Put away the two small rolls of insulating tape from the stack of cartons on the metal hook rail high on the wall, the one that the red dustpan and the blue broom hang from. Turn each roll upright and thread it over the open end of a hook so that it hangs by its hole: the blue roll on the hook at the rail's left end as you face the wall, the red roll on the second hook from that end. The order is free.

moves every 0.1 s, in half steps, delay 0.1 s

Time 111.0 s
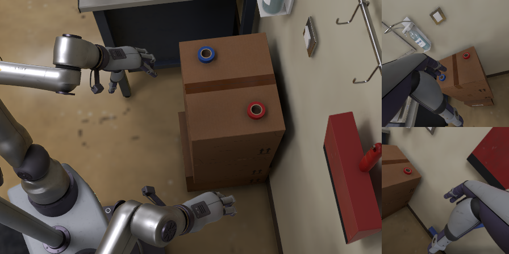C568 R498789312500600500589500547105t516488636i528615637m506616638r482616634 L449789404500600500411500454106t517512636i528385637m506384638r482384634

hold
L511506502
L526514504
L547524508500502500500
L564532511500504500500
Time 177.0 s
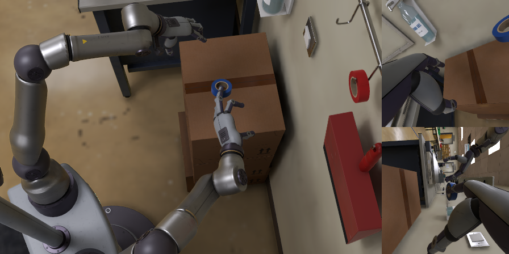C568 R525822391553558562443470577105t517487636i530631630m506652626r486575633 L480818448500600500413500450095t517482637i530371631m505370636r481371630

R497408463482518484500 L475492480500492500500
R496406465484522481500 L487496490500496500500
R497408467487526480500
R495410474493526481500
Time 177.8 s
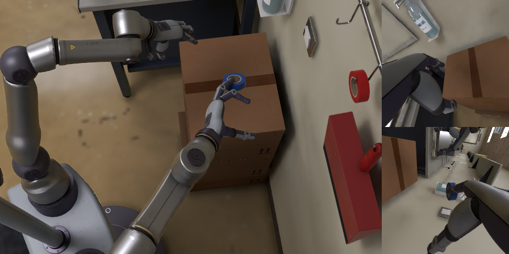C568 R525780376586545525473496596105t517487636i530631630m506652626r486575633 L475817444500600500416500446095t517482637i530371631m506370636r481371630

R501420484513526480500
R502422485514524481500
R503424488514524481500
R502428489517524480500
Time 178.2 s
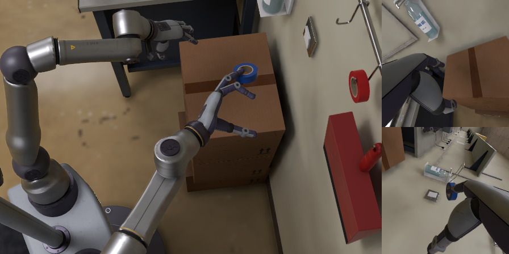C568 R526765372594531513489491599105t517487636i530631630m505652626r486575633 L475817444500600500416500446095t517482637i530371631m506370636r481371630

R504428490520522479500
R505428491521520480500
R508430491523520481500
R510432492523518481500
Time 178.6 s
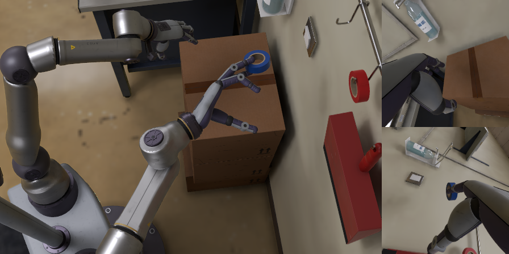C568 R528747369599515499505474597105t517487636i530631630m506652626r486575633 L475817444500600500416500446095t517482637i530371631m506370636r481371630

R510430495524518480500
R512430496526516481500
R517434496526514481500
R521434496526514481500
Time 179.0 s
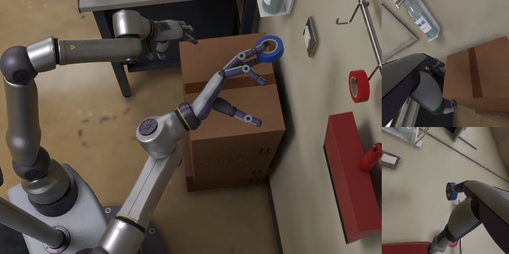C568 R530733368599504490511458590105t517488636i530631630m505652626r486575633 L475817444500600500416500446095t517482637i530371631m505370636r481371630

R523438500525516482500 L500500500
R522448502521514485500
R521460504518510485500
R518474502513506490500
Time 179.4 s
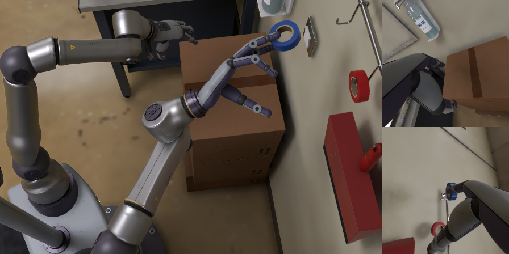C568 R535719367597495478514440579105t517488636i530631630m505652626r486575633 L475817444500600500416500446095t517482637i530371631m506370636r481371630

R515484502509504494500
R507492500
hold
hold
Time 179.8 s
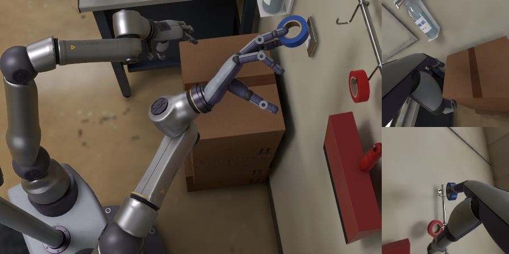C568 R537717368597493476514436576105t517488636i530631630m505652626r486575633 L475817444500600500416500446095t517482637i530371631m505370636r481371630

hold
hold
R511492502
R522486502
R530484504501498498500
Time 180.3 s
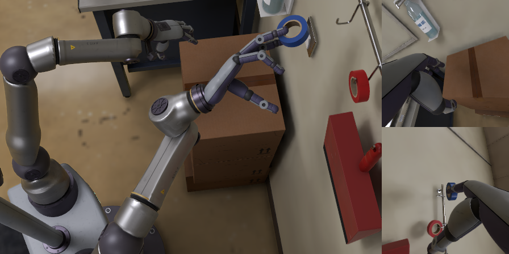C568 R538716368597493476514436576105t517488636i530631630m505652626r486575633 L475817444500600500416500446095t517482637i530371631m506370636r481371630

R533482504
R537482504501498498500
R536480503501498498500
R533482504501498498500
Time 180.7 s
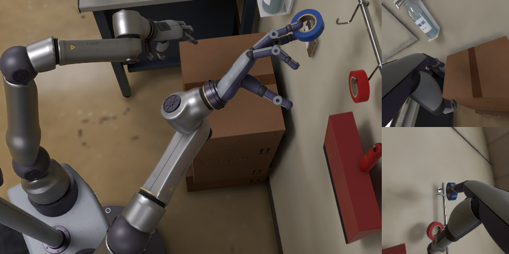C568 R546712369597492477512436576105t517488636i530631630m506652626r486575633 L475817444500600500416500446095t517482637i530371631m505370636r481371630

R528484503501498498500
R524490503
R522492502
R521494504
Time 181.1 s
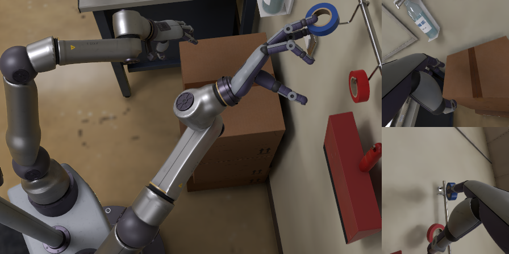C568 R551709369597492478511435575105t517488636i530631630m506652626r486575633 L475817444500600500416500446095t517482637i530371631m506370636r481371630

R520498503
R513500501
R509504501
R503508502
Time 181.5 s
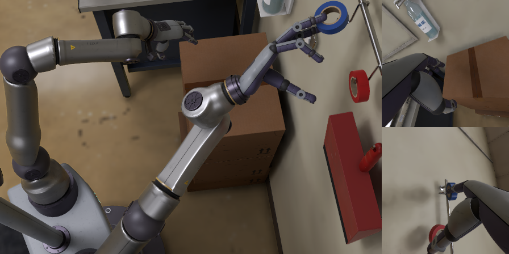C568 R556709370597492478511435575105t517488636i530631630m505652626r486575633 L475817444500600500416500446095t517482637i530371631m506370636r481371630

R503514502
R504514500
R503512499
R503512499
